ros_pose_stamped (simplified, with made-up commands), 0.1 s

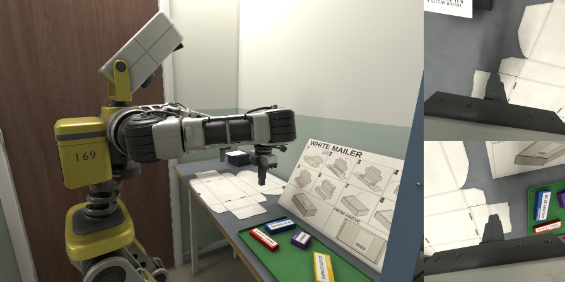R 506 -152 108, -1 0 -100, -14 -99 0, 0. L 598 232 80, -1 0 -100, -17 -99 0, 0. Base. Camera -81 -677 455, 54 81 -23, 83 -56 -1
right_pose: {position: {x: 0.5056, y: -0.1520, z: 0.1085}, orientation: {x: 0.997, y: -0.072, z: -0.004, w: 0.002}}
right_gripper: {position: 0.0000}
left_pose: {position: {x: 0.5984, y: 0.2316, z: 0.0801}, orientation: {x: -0.996, y: 0.085, z: 0.005, w: 0.002}}
left_gripper: {position: 0.0000}
base: {forward: 0.0000, left: 0.0000, turn_left: 0.000}

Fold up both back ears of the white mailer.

right_pose: {position: {x: 0.5310, y: -0.1538, z: 0.0801}, orientation: {x: 0.996, y: -0.087, z: -0.001, w: -0.002}}
left_pose: {position: {x: 0.6002, y: 0.2314, z: 0.0793}, orientation: {x: -0.996, y: 0.084, z: 0.001, w: 0.002}}
base: {forward: 0.0000, left: 0.0000, turn_left: 0.001}
